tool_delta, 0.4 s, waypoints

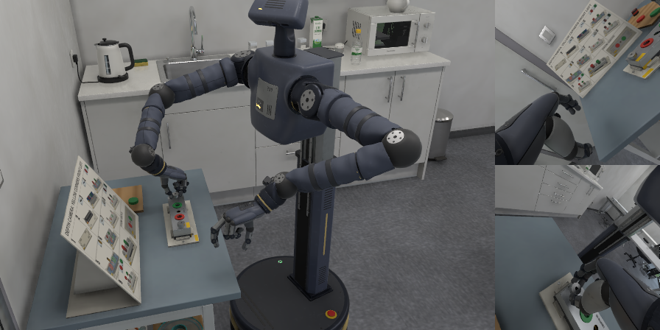R -274 831 1334, -1 100 1, 76 0 65, 16, tips 14 34 124, 24 65 125, 6 66 125, -10 40 64, -21 40 58. L -62 776 982, -25 94 -25, 95 29 13, 66, tips 15 -6 125, 24 -87 125, 7 -87 125, -10 -40 66, -21 -39 59. Base. Camera 897, -1 48 88, 100 2 0

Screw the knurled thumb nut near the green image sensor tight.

R502502501500499592484t503517494i498491497m500491497r500500496l501501496 L500500500500500500501t500500500i500501500m500500500r500500500l500500500 B500500500
